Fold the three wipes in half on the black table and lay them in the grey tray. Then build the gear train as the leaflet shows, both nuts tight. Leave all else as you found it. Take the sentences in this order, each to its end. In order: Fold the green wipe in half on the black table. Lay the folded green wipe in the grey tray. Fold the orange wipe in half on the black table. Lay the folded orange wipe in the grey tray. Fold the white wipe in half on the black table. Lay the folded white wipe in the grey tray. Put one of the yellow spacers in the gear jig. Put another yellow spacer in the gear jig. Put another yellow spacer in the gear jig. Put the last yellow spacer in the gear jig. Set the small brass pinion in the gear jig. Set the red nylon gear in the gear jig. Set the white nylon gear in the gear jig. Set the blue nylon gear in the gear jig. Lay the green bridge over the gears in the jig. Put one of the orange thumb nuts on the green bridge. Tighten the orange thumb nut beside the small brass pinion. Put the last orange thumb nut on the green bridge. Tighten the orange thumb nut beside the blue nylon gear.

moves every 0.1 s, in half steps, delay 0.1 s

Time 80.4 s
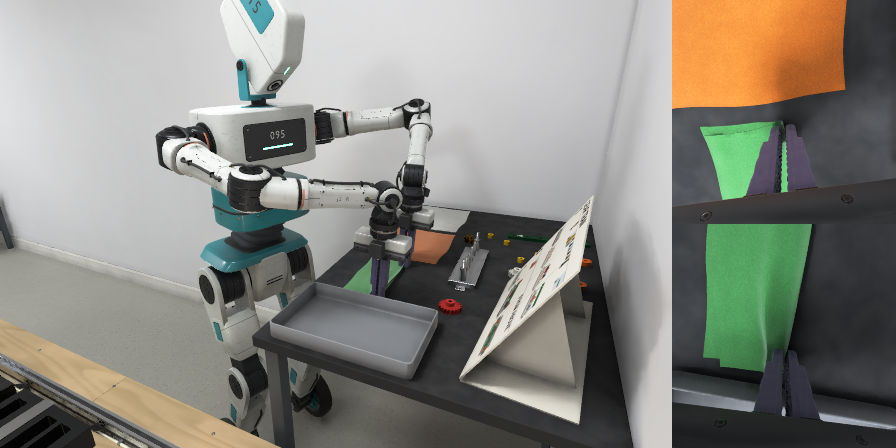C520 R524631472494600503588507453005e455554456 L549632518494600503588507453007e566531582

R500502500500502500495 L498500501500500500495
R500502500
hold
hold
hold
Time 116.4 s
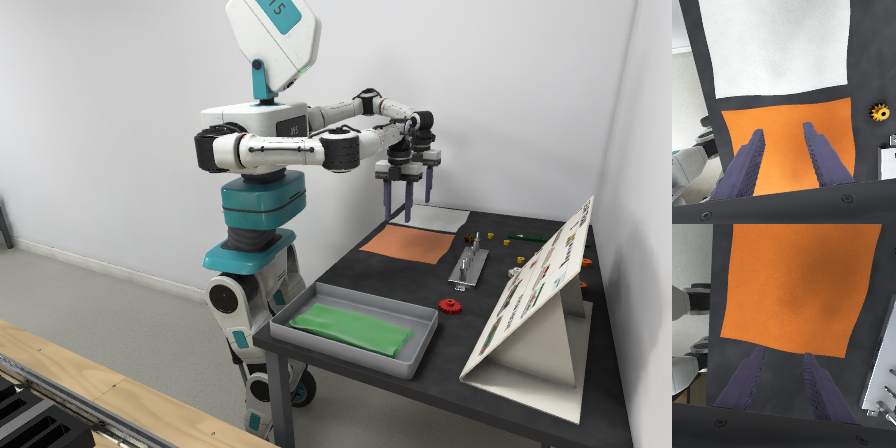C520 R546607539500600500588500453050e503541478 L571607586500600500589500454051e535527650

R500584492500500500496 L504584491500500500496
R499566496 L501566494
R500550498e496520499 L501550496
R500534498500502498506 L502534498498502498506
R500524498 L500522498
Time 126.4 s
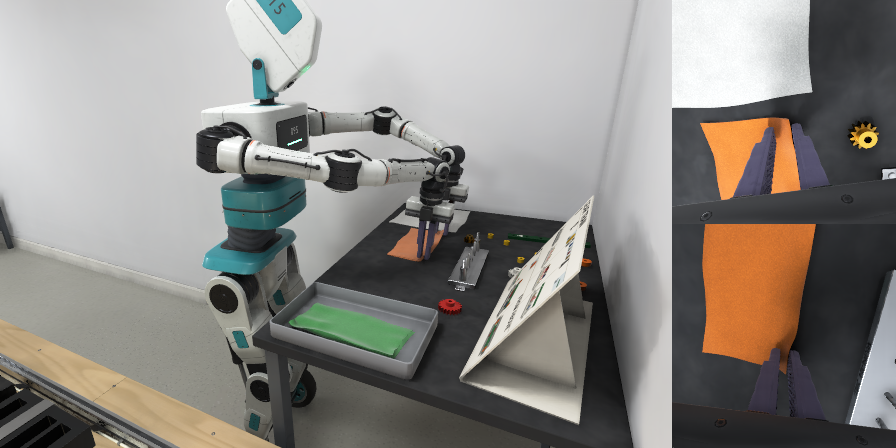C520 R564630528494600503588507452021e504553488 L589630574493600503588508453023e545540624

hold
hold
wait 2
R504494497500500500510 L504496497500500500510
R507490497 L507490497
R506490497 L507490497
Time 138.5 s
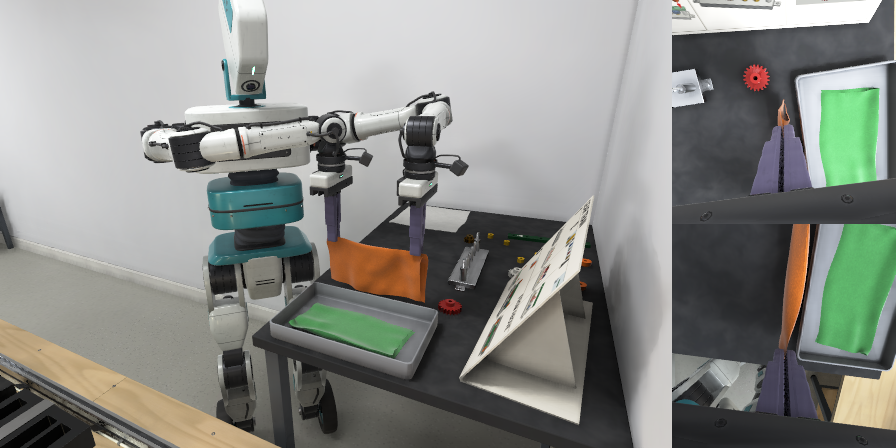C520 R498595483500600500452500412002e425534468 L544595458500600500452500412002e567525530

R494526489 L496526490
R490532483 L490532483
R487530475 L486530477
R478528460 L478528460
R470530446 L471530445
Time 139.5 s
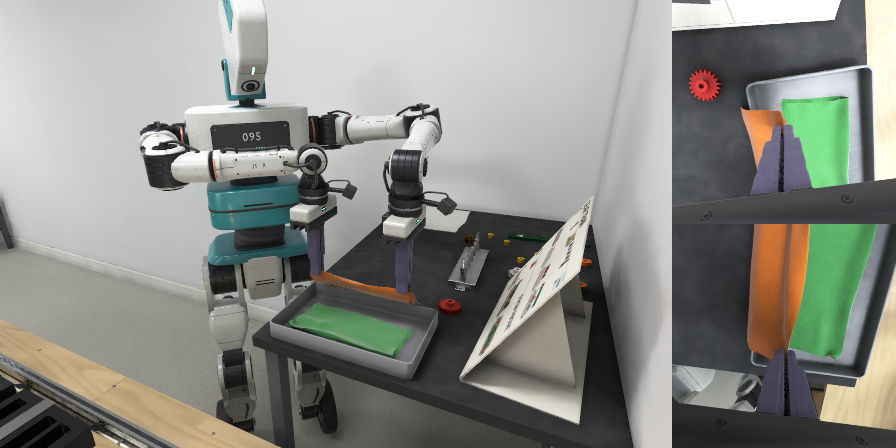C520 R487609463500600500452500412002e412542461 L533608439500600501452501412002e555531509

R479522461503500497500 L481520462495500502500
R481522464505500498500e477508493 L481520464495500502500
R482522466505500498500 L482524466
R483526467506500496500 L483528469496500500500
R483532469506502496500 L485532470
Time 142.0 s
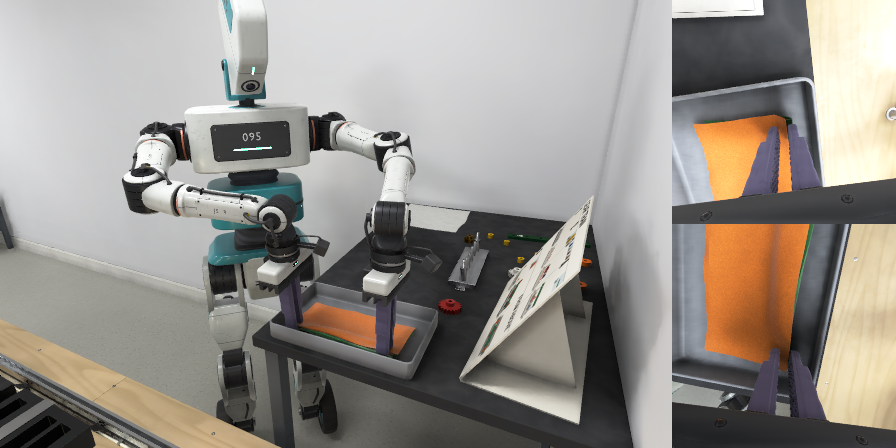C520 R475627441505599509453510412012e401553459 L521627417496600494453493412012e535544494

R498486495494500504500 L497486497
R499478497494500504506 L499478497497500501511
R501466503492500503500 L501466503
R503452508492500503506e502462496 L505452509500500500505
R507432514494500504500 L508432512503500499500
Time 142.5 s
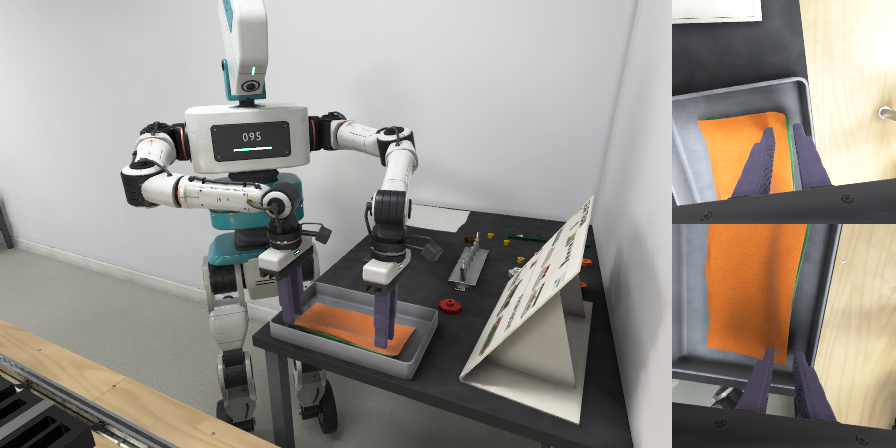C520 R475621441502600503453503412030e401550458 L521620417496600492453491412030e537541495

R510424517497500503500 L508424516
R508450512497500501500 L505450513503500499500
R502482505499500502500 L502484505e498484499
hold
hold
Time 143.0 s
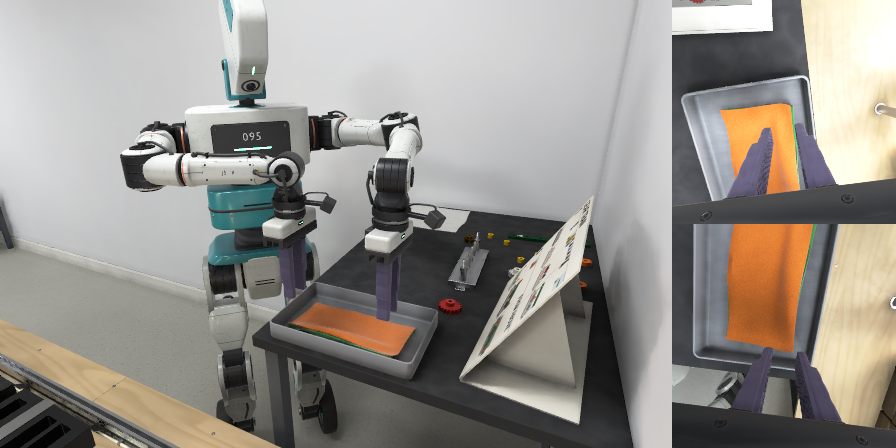C520 R476608444500600500452500412031e403541458 L523608419497600494452493412030e540533497

R465498507500492500500 L514498530502490501512
R429494514500484500505 L526496557502478501524
R415492516500482500500 L532494568503474499500
R415492516500482500500 L531496570504474500535
R413494516502482501500 L532498568506474500500
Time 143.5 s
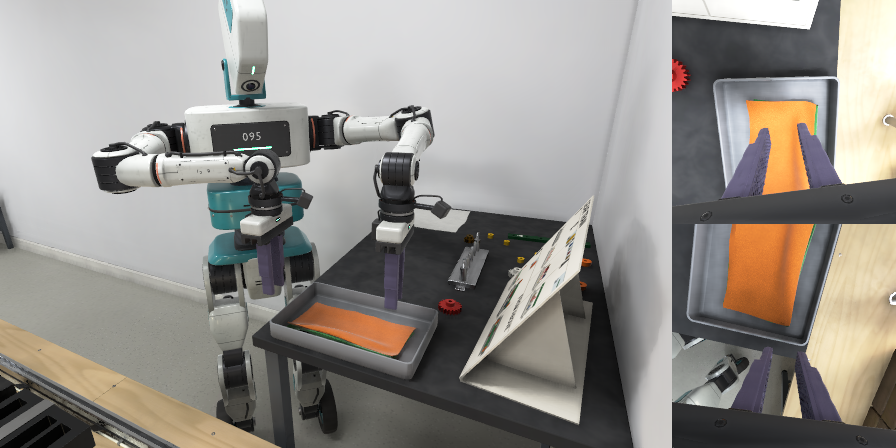C520 R462607447500600499462499407031e390541455 L528607431498600495466494406047e550531504

R412494517502480501506e413492500 L532498568506474500519
R414492518502480501500 L532496568504474500500
R415492516501482503500 L531496570504474500512
R415492516501482503500 L531496570504474500500
R415492516502482501505 L532496568504474500512
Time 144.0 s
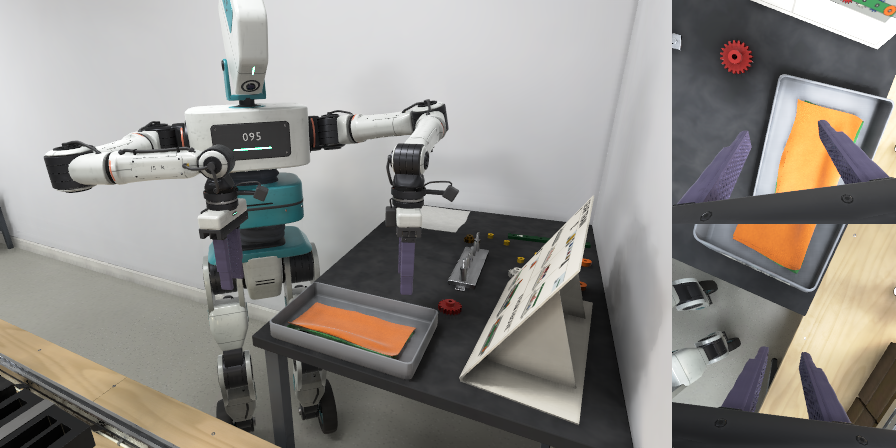C520 R439605451500600499479499402041e366540456 L537607449499600498491498400089e562529519

R415492516502482501500 L530496567504474500500
R421494517502482501500 L528496562504476500500e524492556
R452498510501488503500 L519500538503486499500e514496534
R484500502 L505500513e504500510
L502502501
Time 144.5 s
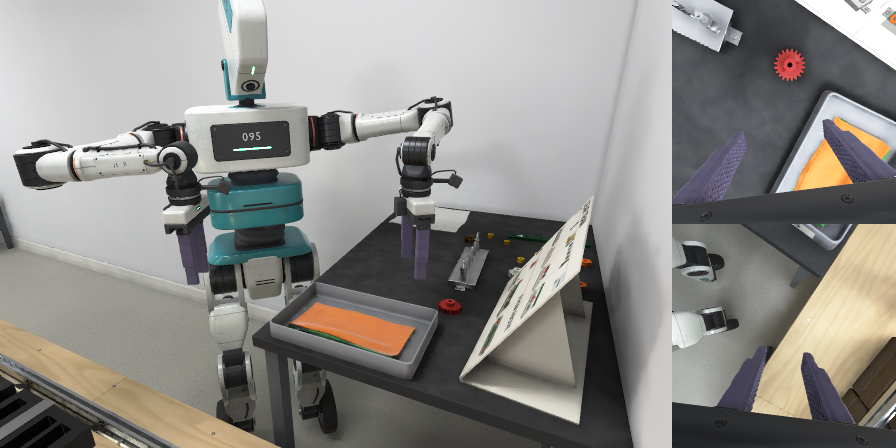C520 R421603455500600499493499400046e347540463 L543606464500600499510499400101e570528533

hold
hold
B500500505
R500500500 B500500514
B500500524
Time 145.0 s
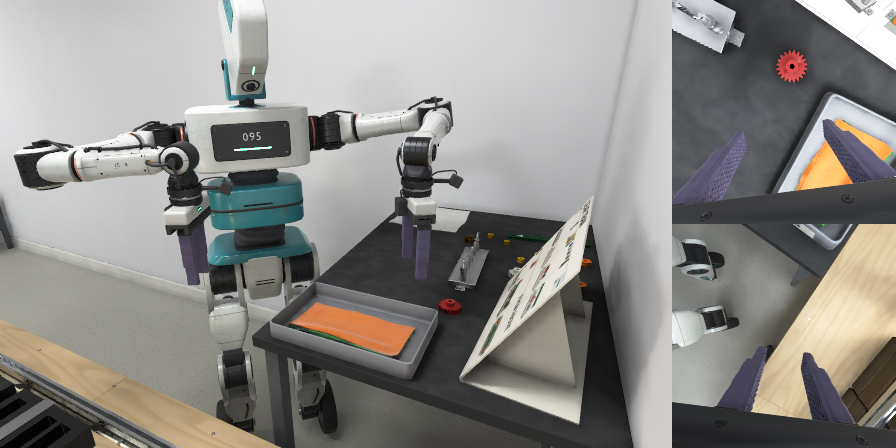C520 R422604454500600500494500400046e348540462 L545606465500600500511500401101e570528534

L502500501500498500500 B500500534
R502500501 B500500543
L502500501 B500500551
L501500503 B500500558
R502500501 L501500503 B500500564
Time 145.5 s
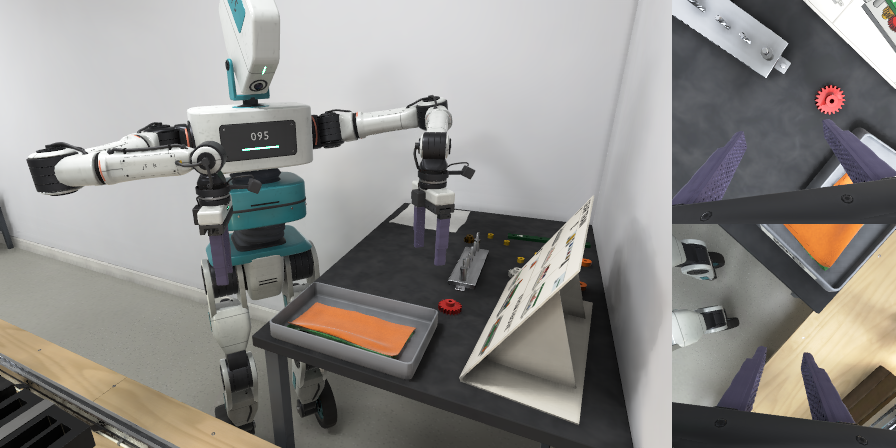C520 R439604454500600500510500400046e362540451 L558606483500600500527500404101e572528553

B500500570
B500500574
B500500577
B500500579
B500500580
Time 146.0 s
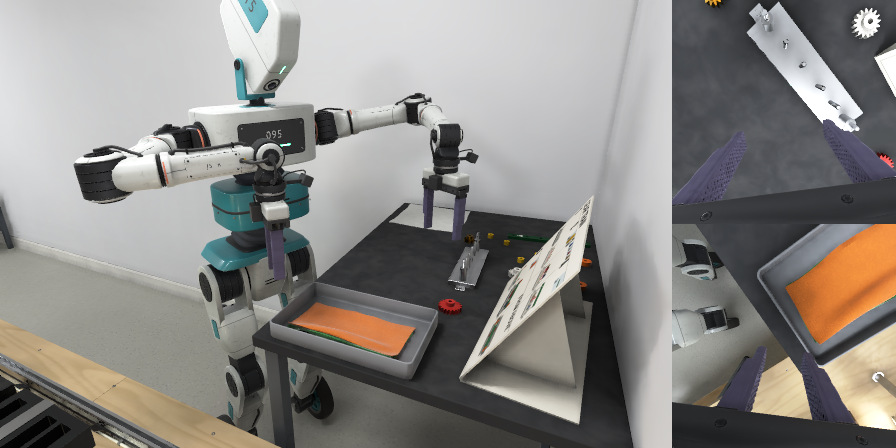C520 R468604458499600500536500407046e394540435 L575606519500600500552500415101e569528589

B500500580
B500500578
B500500575
B500500570
B500500565
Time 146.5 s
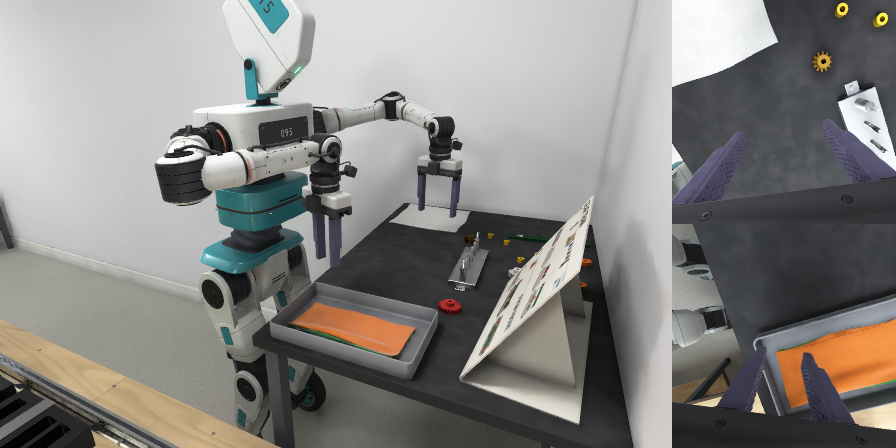C520 R496604472499600500562500422046e433540428 L580606561500600500575500434101e554528627

B500500558
B500500551
B500500543
R499500498 B500500534
L501500498 B500500525
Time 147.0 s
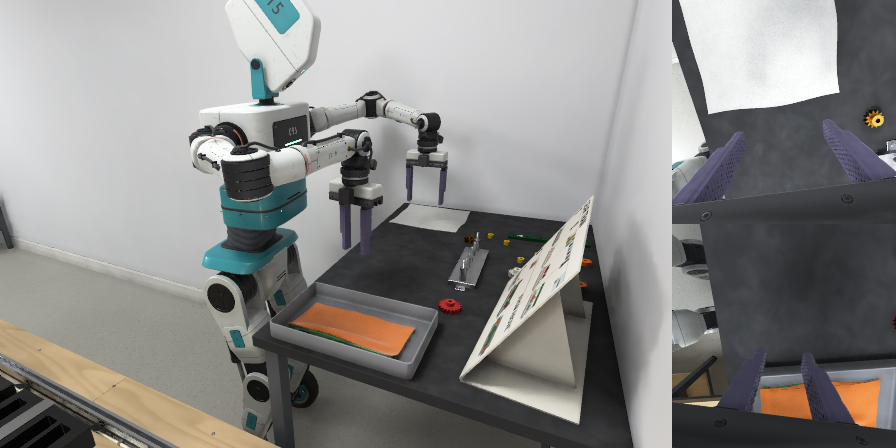C520 R512604486500600499576500435046e461540430 L577606590500600500586500450101e537528650

B500500515
R498500498
L500500498
hold
hold
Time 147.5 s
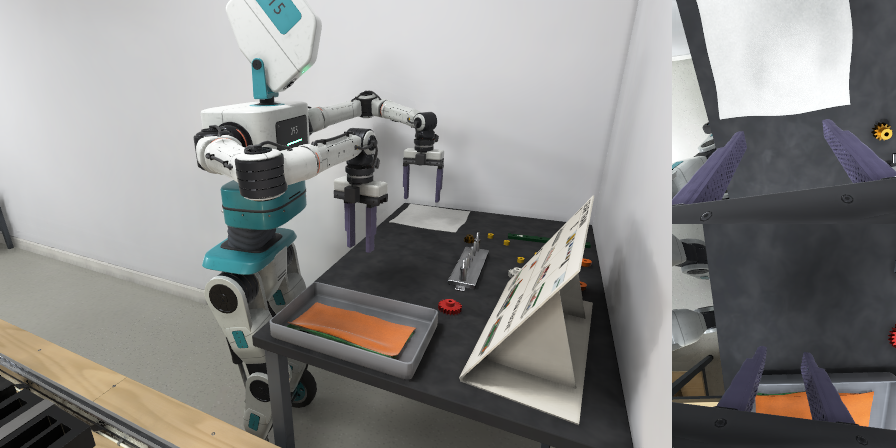C520 R515604488500600499579500438046e466540431 L576606594500600500588500453101e533528655

hold
L505538507
L511576514
L512586518
L511572516
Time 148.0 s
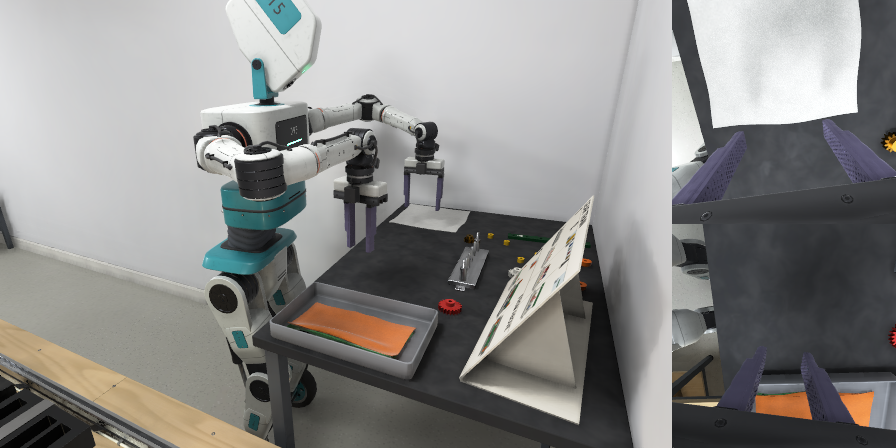C520 R515604488500600499579500438046e466540431 L578616596500600500588500453101e533531654

L506558511
L505544507
L503530504
L500522502
L500516498
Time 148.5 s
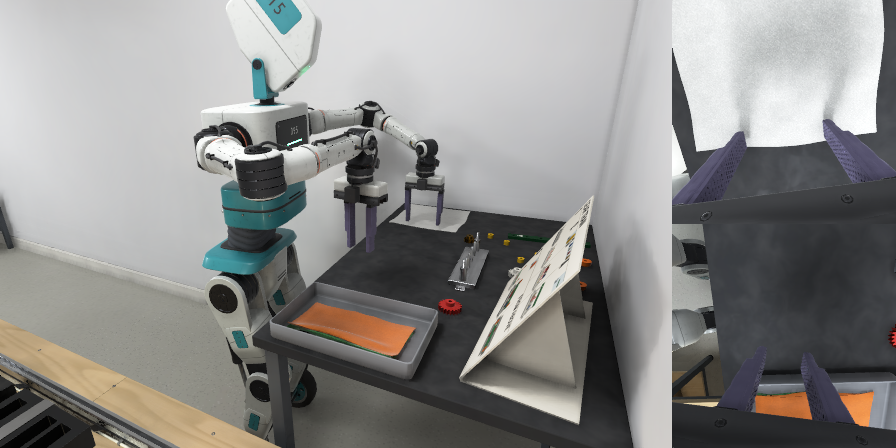C520 R515604488500600499579500438046e466540431 L579629599500600500588500453101e534537654

L500512498
L500508500
L500506500
hold
hold
L493502485
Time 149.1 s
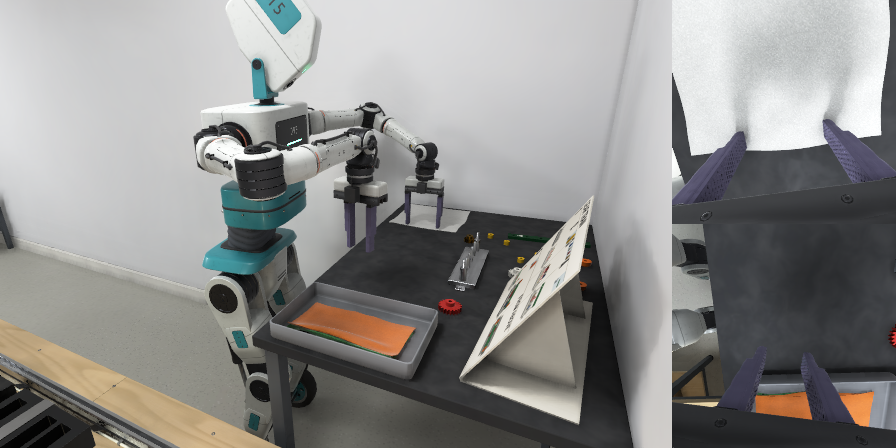C520 R515603488500600499579500438046e466540431 L579632598500600500588500453101e535538653

L484502471e509490484
L477502458e512490479
L474502450
L471502445
L468502441
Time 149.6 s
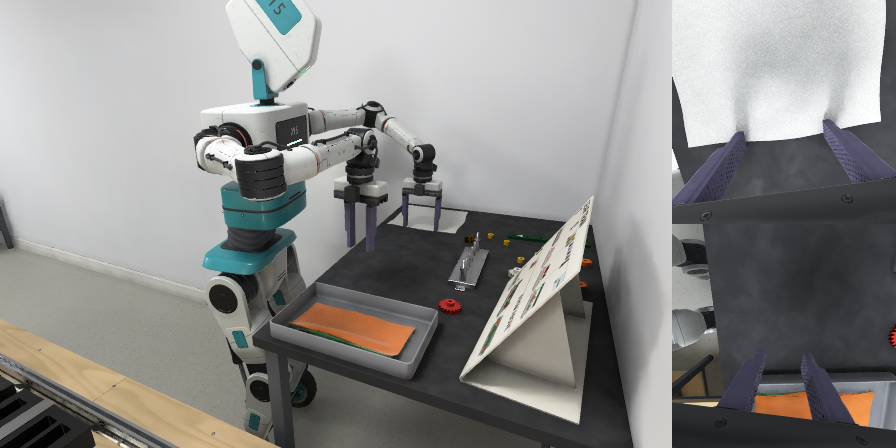C520 R515603488500600499579500438046e466540431 L575632591500600501588500453101e537537649

L465502438
L465500436
L464500432
L464500432
L464500430
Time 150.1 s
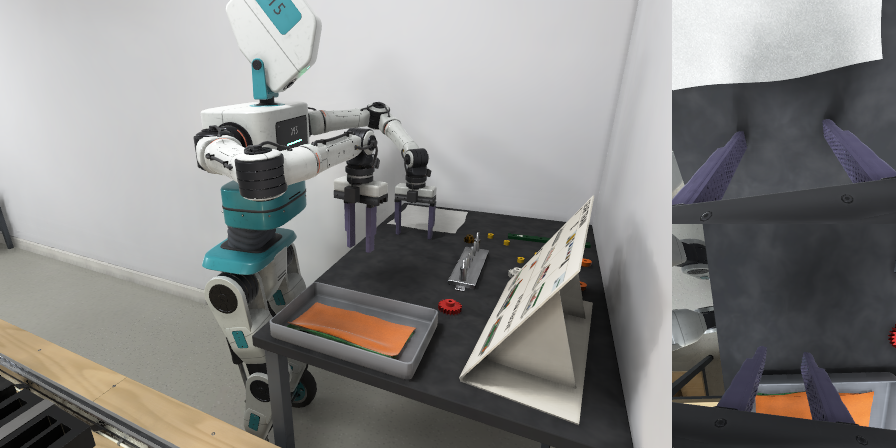C520 R515604488500600499579500438046e466540431 L565632573500600501588500453101e542537639

L464500430
L464500432e513494444
L464500434
L467500437
L470500441
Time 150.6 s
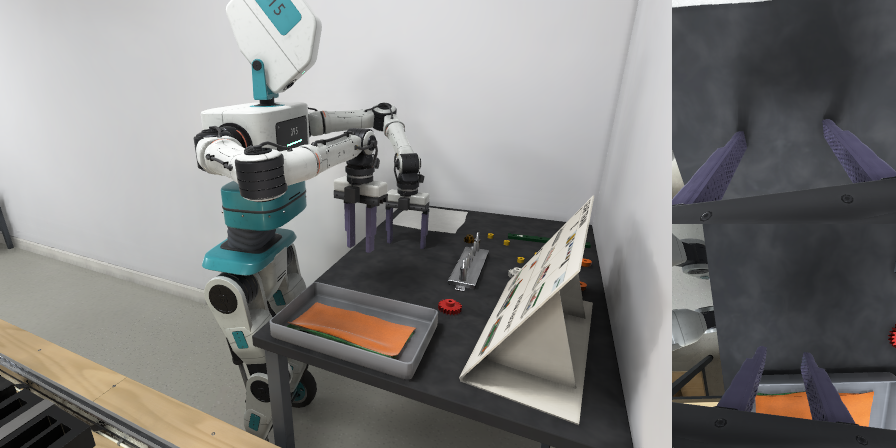C520 R515604488500600499579500438046e466540431 L555632555500600500588500453101e546537624

L471500447
L474500452
L477500458
L481500465
L490500480
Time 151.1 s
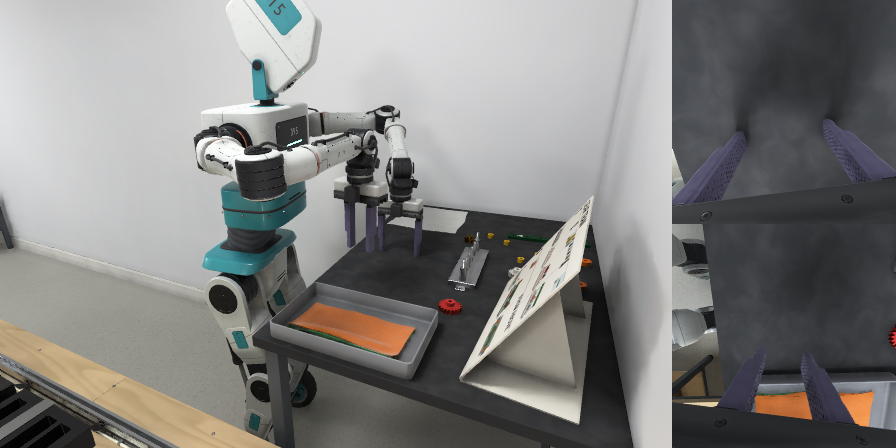C520 R515603488500600499579500438046e466540431 L548632541500600501588500453101e547538611

hold
hold
L510478518500502500480
L520460539500502500470
L529470551
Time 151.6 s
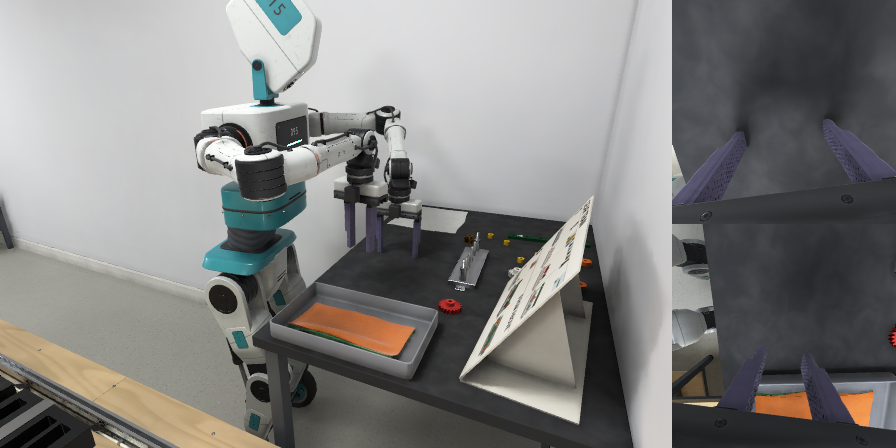C520 R515604488500600499579500438046e466540431 L547631540500600501588500453101e547537610

L530492559500500500462
L536500566
L539500572500500500485e490490561
L540500578e486492564
L540500580500500500495
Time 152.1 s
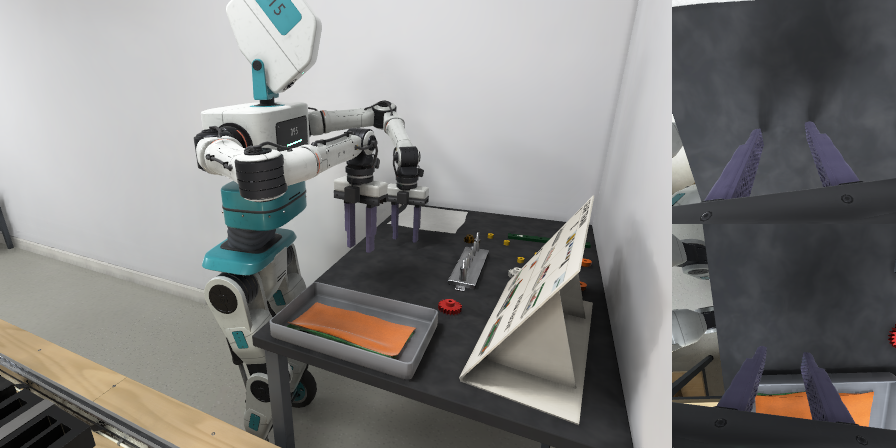C520 R515603488500600500579500438046e466540431 L556627556500600500588500452056e545534627

L543502581
L543500581
L540500580
L540500576502498500496
L538500570
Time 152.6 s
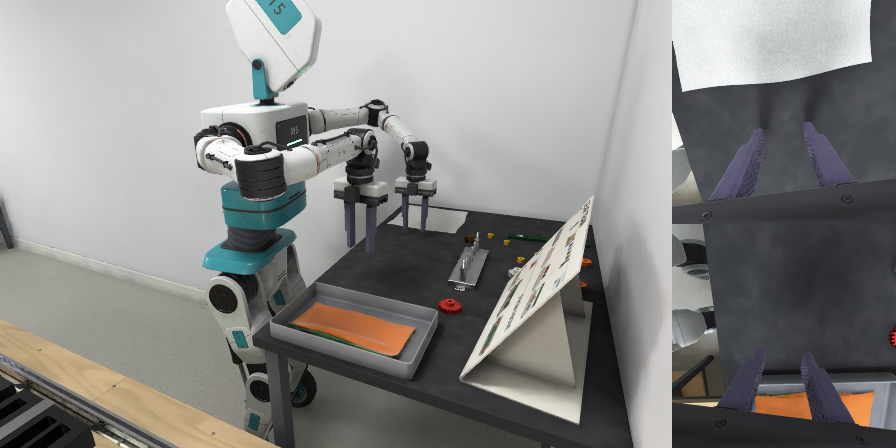C520 R515604488500600500579500438046e466540431 L568627578500600499588499452051e540535644

L533502563
L529510555
L523516546e493504514
L513512526e495496507
L506504509500500500500e500498500
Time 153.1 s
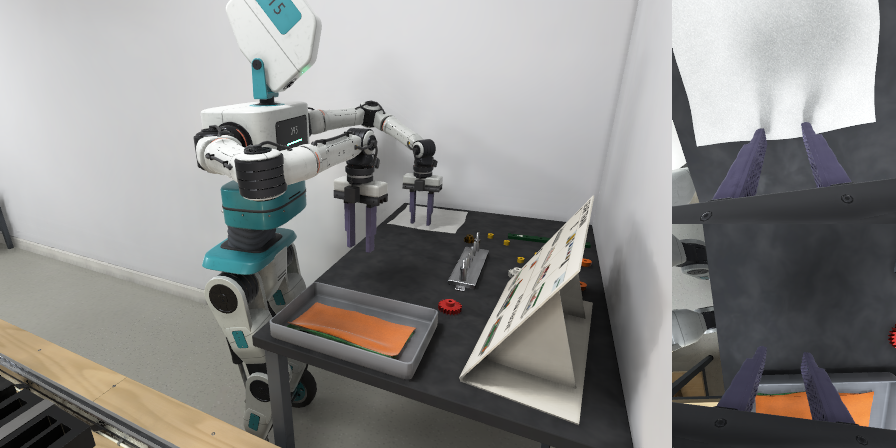C520 R515603488500600499579500438046e466540431 L576628594500600500588500453047e535536652

hold
L500500500
hold
hold
L500508498
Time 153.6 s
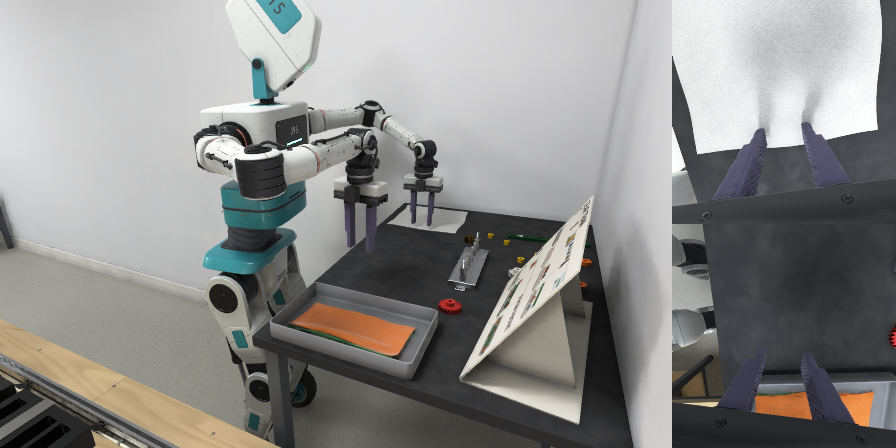C520 R515603488500600499579500438046e466540431 L577629596500600500588500453047e535536652

L498516498
L498516498
L500510498
L500504498
hold
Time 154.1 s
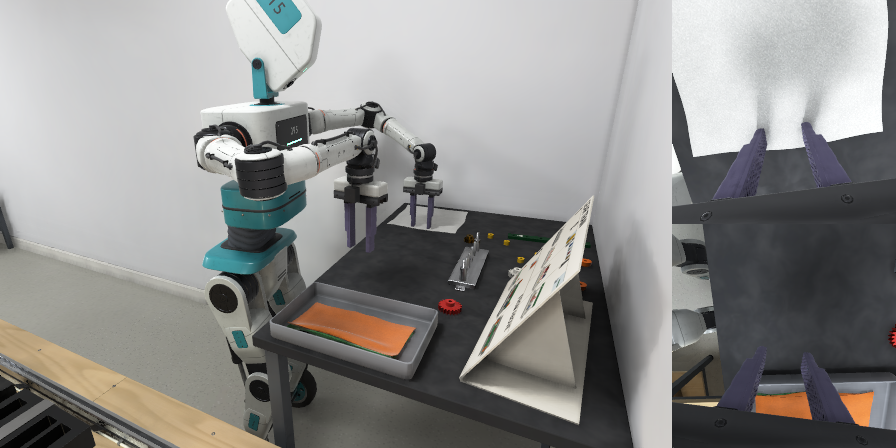C520 R515603488500600499579500438046e466540431 L577632595500600500588500453047e535537652

hold
L500504498500500500490
L500504498500500500490
L500504498500500500490
hold
L500504498500500500490
hold
L500504500500500500492
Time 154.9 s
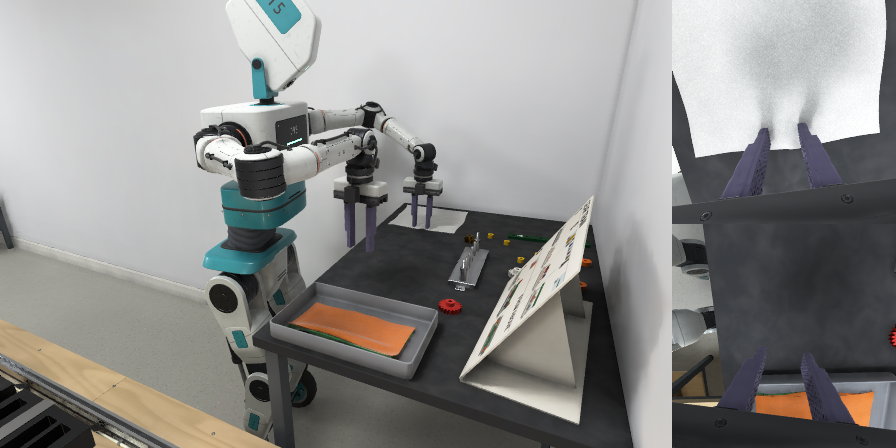C520 R515604488500600499579500438046e466540431 L577632595500600501588500453037e536537652

hold
L498504500500500500490
L498504500500500500490
L500504500500500500503
L500504500500500500493
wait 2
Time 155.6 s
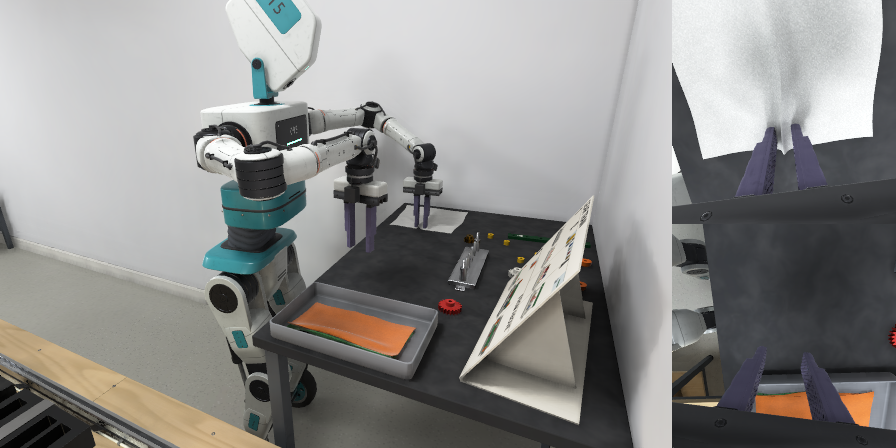C520 R515603488500600499579500438046e466540431 L577632595500600500588500453020e536537652

hold
L498502500500500502490
hold
L500504500
hold
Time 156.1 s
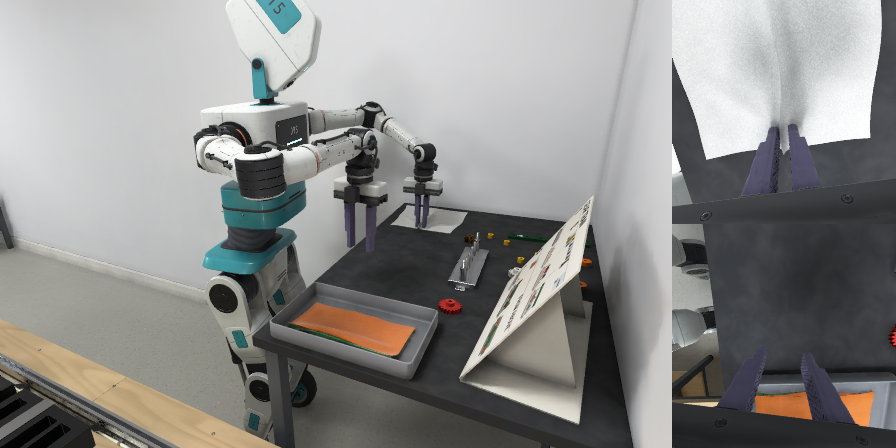C520 R515604488500600499579500438046e466540431 L577632595500600501588500453013e536537652

L500502500500500500495
hold
L500502500500500500503
hold
L500502500500500500495
hold
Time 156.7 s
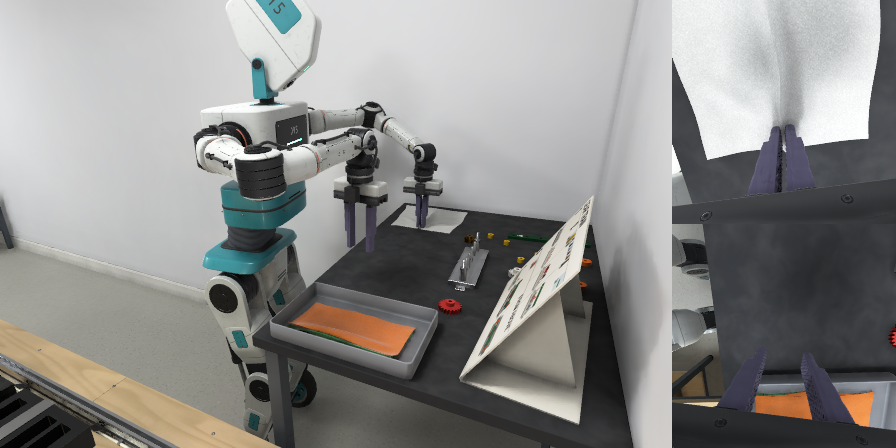C520 R515603488500600499579500438046e466540431 L577632595500600500588500453006e536537652

hold
hold
hold
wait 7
L494498489
L487494476
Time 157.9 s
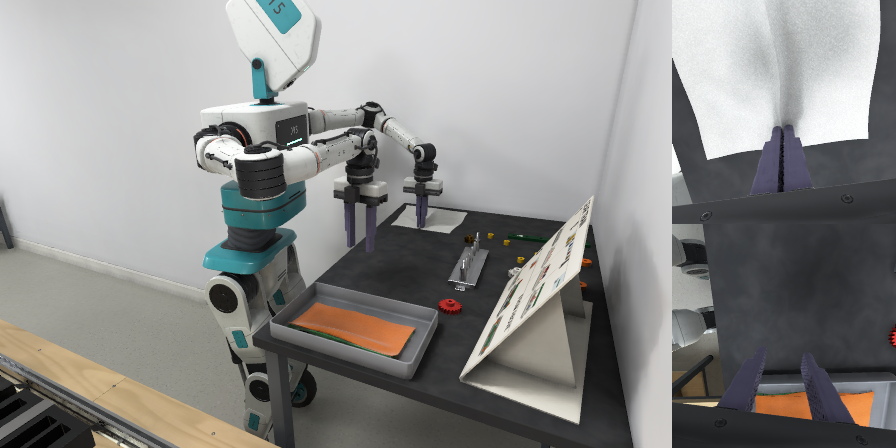C520 R515603488500600499579500438046e466540431 L577632595500600500588500453003e536537652

L480494463
L477496456
L471500447
L468500439
L466500433
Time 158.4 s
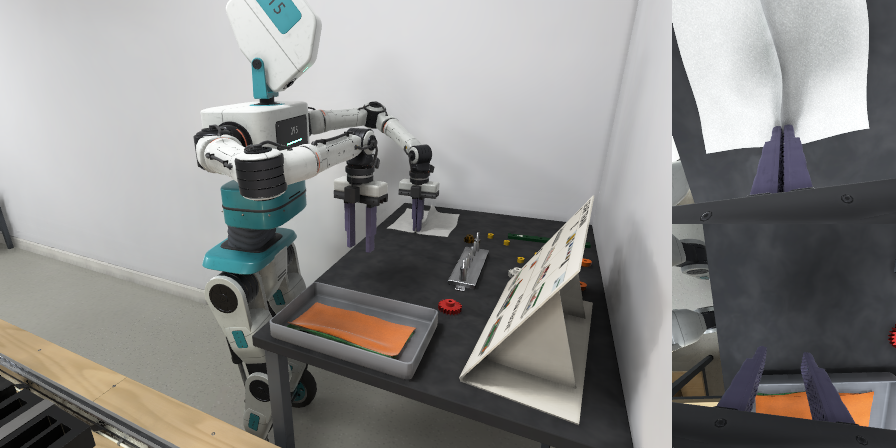C520 R515603488500600499579500438046e466540431 L571631585500600501588500453003e538537647

L463500428498500500500e519492453
L461500426
L459498425
L459500425
L460502424
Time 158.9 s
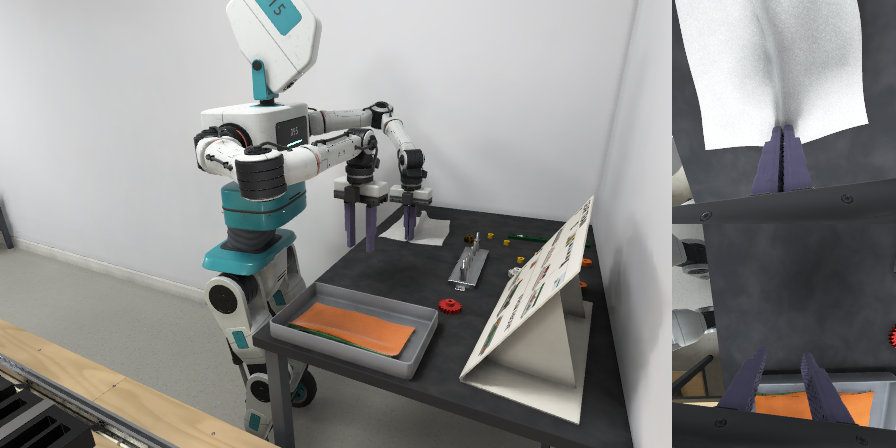C520 R515603488500600499579500438046e466540431 L559631563500600500588500453003e544536633

L461500426
L464500430
L467500437
L470500443
L474502450
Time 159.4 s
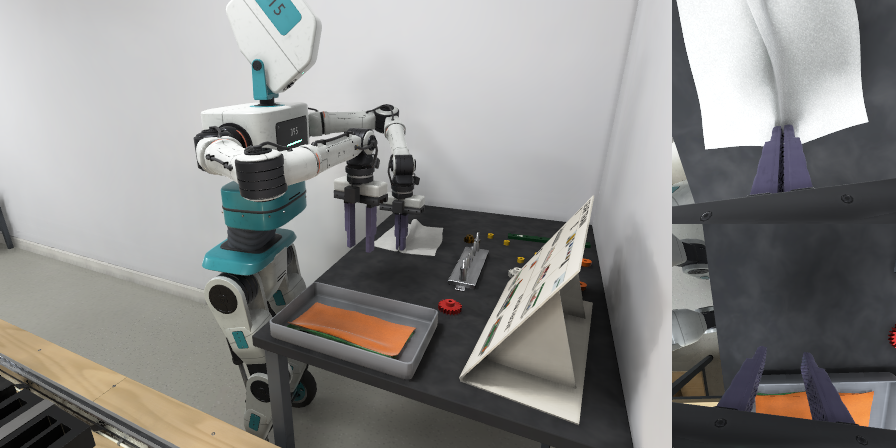C520 R515603488500600499579500438046e466540431 L550631546500600500588500453003e547538616

L478502460
L487500478
L496500493
hold
hold
hold
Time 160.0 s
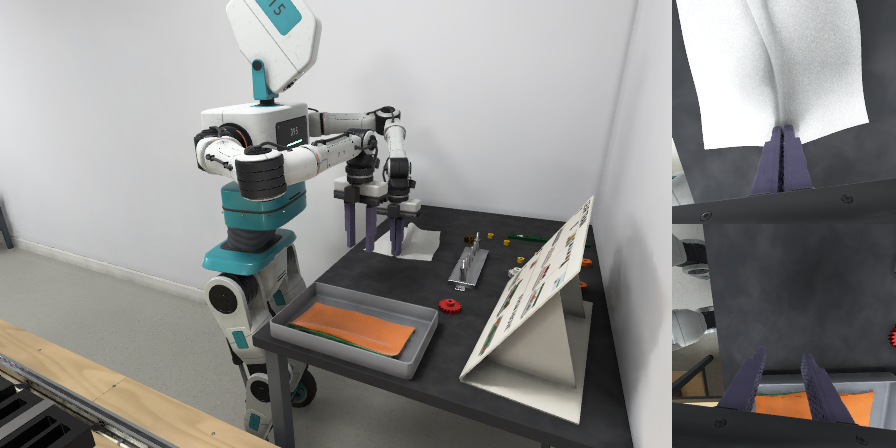C520 R515604488500600499579500438046e466540431 L546631538500600500588500453003e547539608

R500502500 L500500500500500500514
R500504500 L500498500500500500522
R500506500
R500506502 L502494502500500500522
R503510504500498500500 L503478505
R504514507500494500500 L504462509500500500505
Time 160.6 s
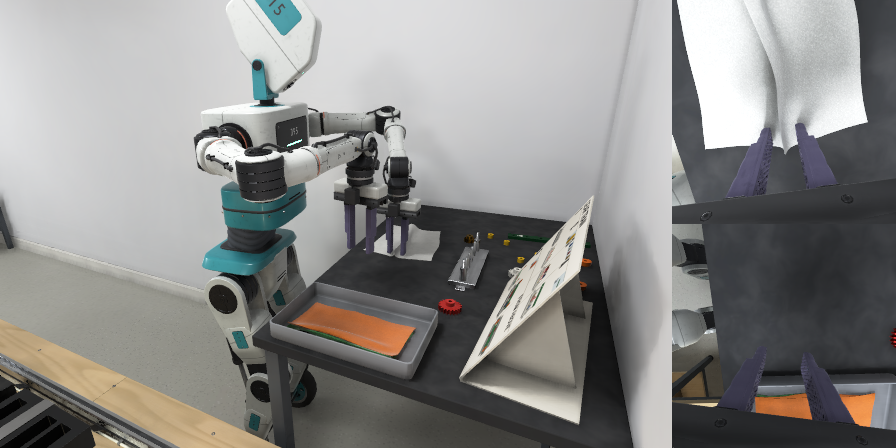C520 R515605488500600500579500438046e467541431 L546630538500600500588500453031e547538609

R507516513500490500500 L507456513e499472515
R510518518500490500500 L510460520e498470521
R515520526500492500500 L516476527
R521518533500492500500 L520492537500500500506
R527516546500492500500 L525500546
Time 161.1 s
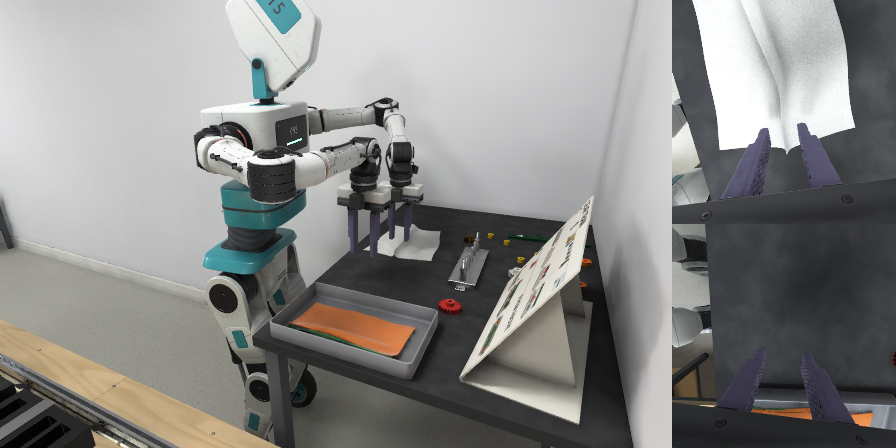C520 R518610493499600499583500445046e471543434 L549621543500600500588500453042e546532615

R536518556500494498490 L530500557
R542518565500494498500 L534500567
R545516571500494500500 L536500570
R547518572500494500500 L539502572
R549520574502494498500e552508569 L539502572502500500504
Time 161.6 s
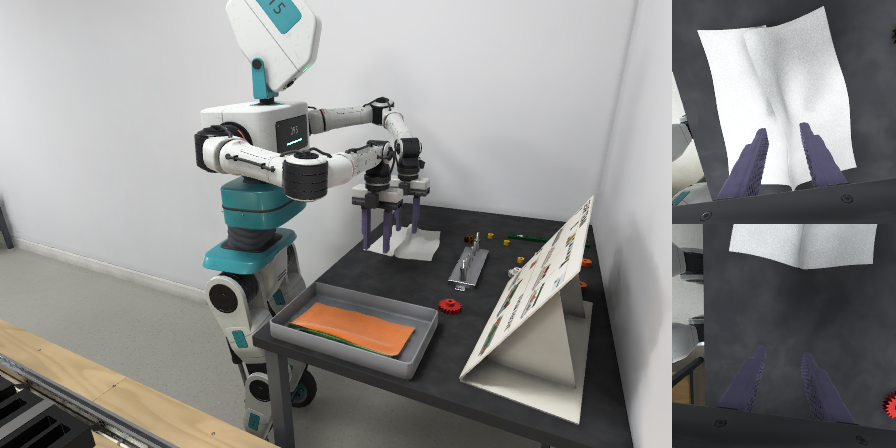C520 R527614508499600499587500450046e485546447 L557621558500600499588500453042e544532630

R547520572e543508565 L536500566
R542520567e540508568 L532500561
R539522562 L531506555
R538524560 L530512549
R536526558 L527522544
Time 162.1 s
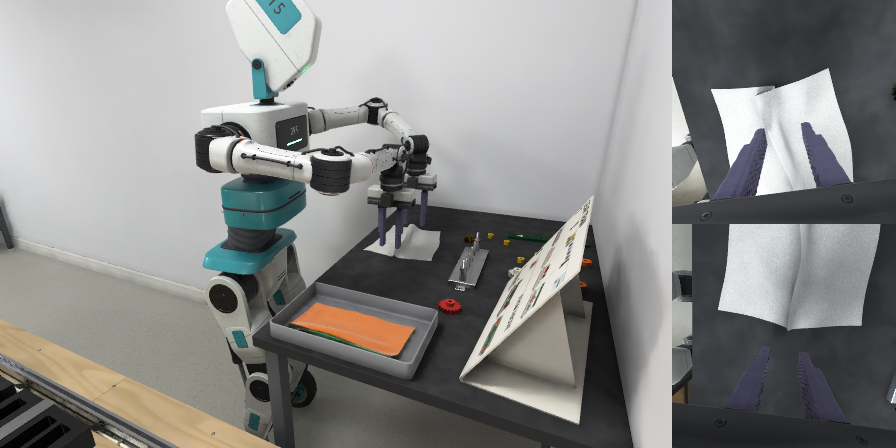C520 R540620528499600499588500452036e497548465 L567622577500600500588500453046e540533643

R531524553 L526526538
R518516531 L515518524
R506506511 L505506507500500500500
hold
hold
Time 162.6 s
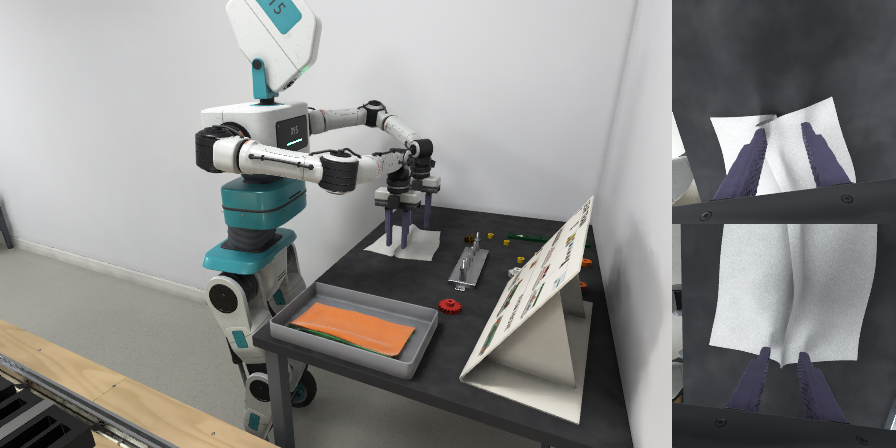C520 R546625537500600499588500452036e502551477 L572626584500600500588500453046e538536647

hold
hold
R500502500 L485500509499486496493
R500506502 L471500516499472494486e482492532
R500510502 L469502518497468495500e482490530
R500510502500498500496 L474504515497472495500e483500528
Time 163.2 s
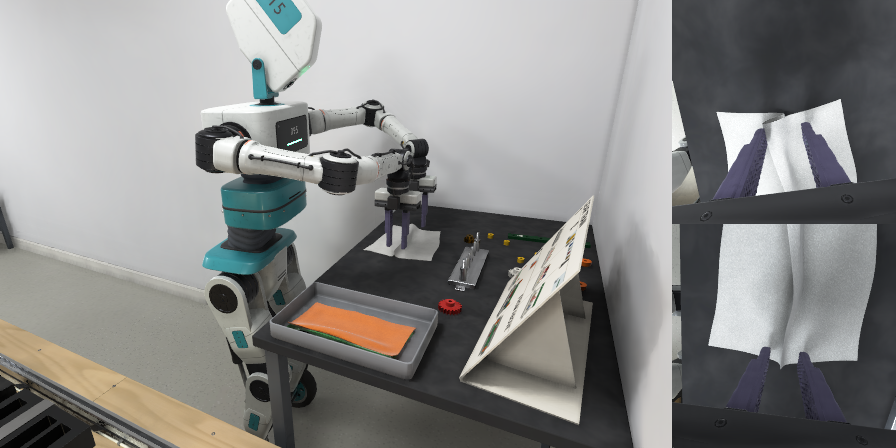C520 R546625537500600500588500452036e502552477 L569626585502600500591498459046e536535650

R500510500 L480504512499480496500e486504523
R500510500 L485506509500486498500e492502512
R500512500500502500506 L495510505
R502512500 L498512502
R500514500500500500500 L500514500
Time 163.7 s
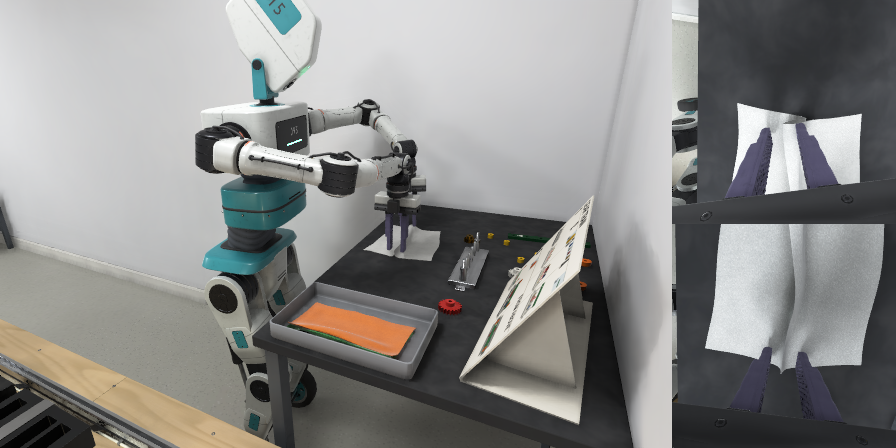C520 R546628538500600500588500452032e501553478 L564628588506600499597494479032e533535655

R500514500 L500514498
R500512500 L500514500
R500508500 L500510500
hold
L500502500
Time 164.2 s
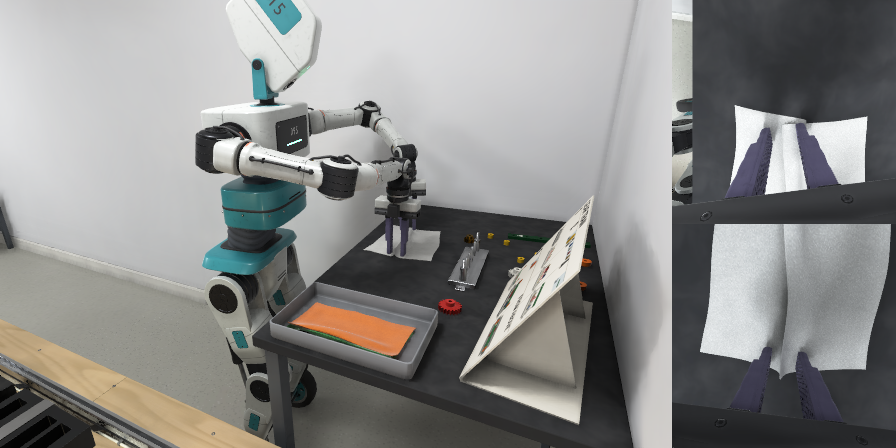C520 R546631538500600500588500452032e501555478 L564631588506600499597494478032e534537654

R500500500500500500495 L500500500500500500495
hold
L502500500
R500500500500500500505 L502500500500500500505
R500500500500500500490 L500500500500500500494
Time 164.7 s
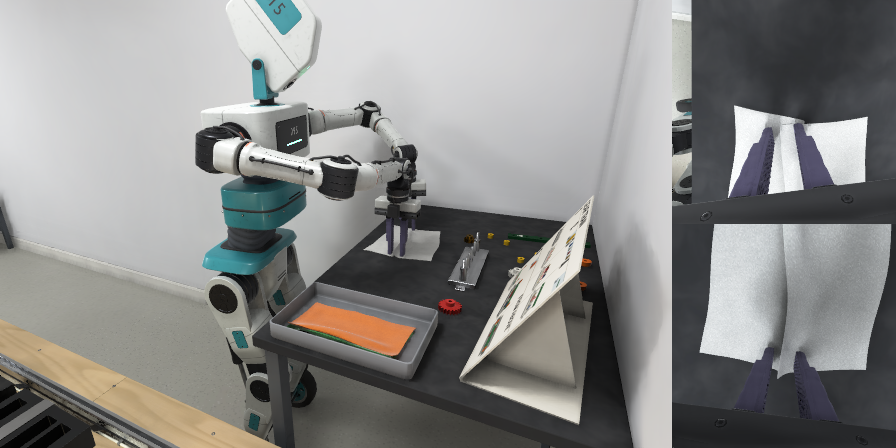C520 R546631538500600500588500452027e501555478 L564631588506600499597494478027e534537654

R500500500500500500490 L502500500
R500500500500500500495 L502500500500500500487
L504500499
R500500500500500500491 L504500499500500500495
L506500499
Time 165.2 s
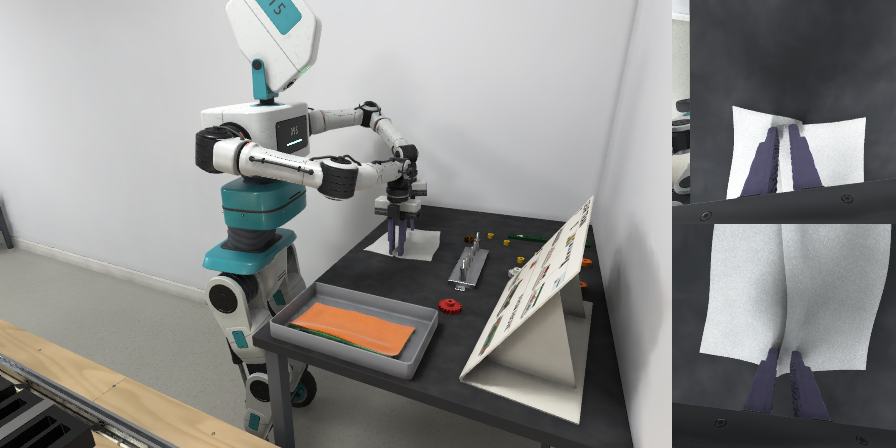C520 R546631538500600500588500453017e501555478 L565631588506600499597494478008e534537654

R500500500500500500492 L506500499500500500495
R500500500500500500495 L506500499
L506500499
L506500499
L506500499
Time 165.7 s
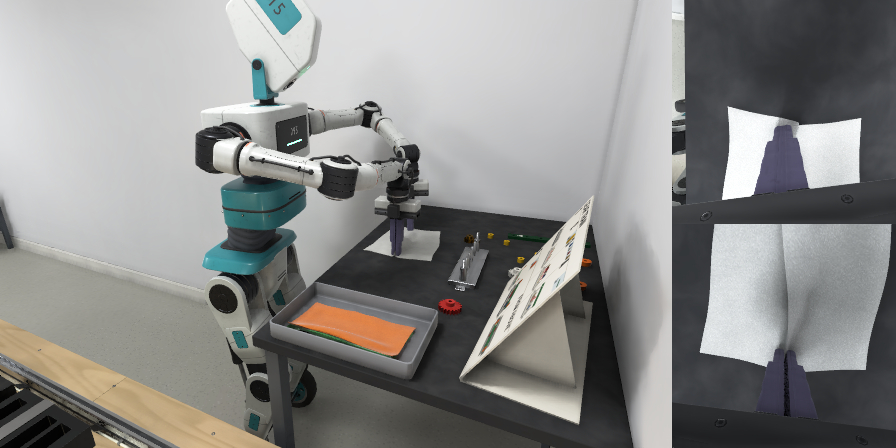C520 R546631538500600500588500452002e501555478 L566631588506600499597494478000e535537653

L506500499
L504502499
L502502500
hold
hold
L499488496500504498510
